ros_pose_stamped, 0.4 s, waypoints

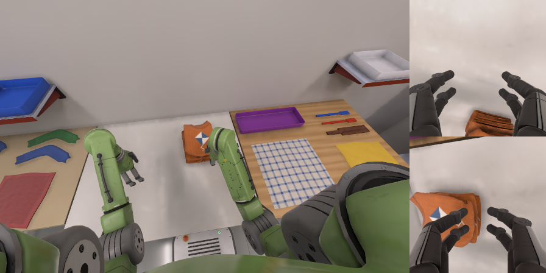R 446 -103 950, 30 2 -95, -95 -6 -30, 35, tips 18 -25 147, 18 25 147, -18 25 147, -18 -25 146. L 404 265 960, 0 -5 -100, 94 34 -2, 86, tips 18 51 146, 18 -51 146, -18 -51 147, -18 50 147. Base. Head -8 55. Camera 104 -10 1607, 57 -8 -82, -14 -99 0
right_pose: {position: {x: 0.4459, y: -0.1033, z: 0.9496}, orientation: {x: -0.719, y: 0.678, z: -0.105, w: 0.111}}
right_gripper: {position: 0.0346}
right_thumb: {thumb_x: 0.0183, thumb_y: -0.0253, thumb_z: 0.1470}
right_index: {index_x: 0.0184, index_y: 0.0254, index_z: 0.1468}
right_middle: {middle_x: -0.0184, middle_y: 0.0248, middle_z: 0.1467}
right_ring: {ring_x: -0.0184, ring_y: -0.0248, ring_z: 0.1463}
left_pose: {position: {x: 0.4042, y: 0.2649, z: 0.9602}, orientation: {x: 0.574, y: 0.819, z: -0.020, w: 0.015}}
left_gripper: {position: 0.0864}
left_thumb: {thumb_x: 0.0184, thumb_y: 0.0514, thumb_z: 0.1465}
left_index: {index_x: 0.0184, index_y: -0.0510, index_z: 0.1461}
left_middle: {middle_x: -0.0184, middle_y: -0.0506, middle_z: 0.1467}
left_ring: {ring_x: -0.0184, ring_y: 0.0504, ring_z: 0.1466}
base: {forward: 0.0000, left: 0.0000, turn_left: 0.000}
head: {pan: -0.141, tilt: 0.960}

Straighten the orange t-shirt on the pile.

right_pose: {position: {x: 0.4465, y: -0.0822, z: 0.9498}, orientation: {x: -0.719, y: 0.678, z: -0.104, w: 0.113}}
right_thumb: {thumb_x: 0.0182, thumb_y: -0.0257, thumb_z: 0.1464}
right_index: {index_x: 0.0184, index_y: 0.0256, index_z: 0.1463}
right_middle: {middle_x: -0.0184, middle_y: 0.0257, middle_z: 0.1464}
right_ring: {ring_x: -0.0184, ring_y: -0.0249, ring_z: 0.1463}
left_pose: {position: {x: 0.4042, y: 0.2653, z: 0.9602}, orientation: {x: 0.574, y: 0.819, z: -0.020, w: 0.016}}
left_gripper: {position: 0.0868}
left_thumb: {thumb_x: 0.0185, thumb_y: 0.0510, thumb_z: 0.1468}
left_index: {index_x: 0.0184, index_y: -0.0512, index_z: 0.1461}
left_middle: {middle_x: -0.0184, middle_y: -0.0507, middle_z: 0.1467}
left_ring: {ring_x: -0.0184, ring_y: 0.0507, ring_z: 0.1466}
base: {forward: -0.0006, left: -0.0189, turn_left: 0.000}
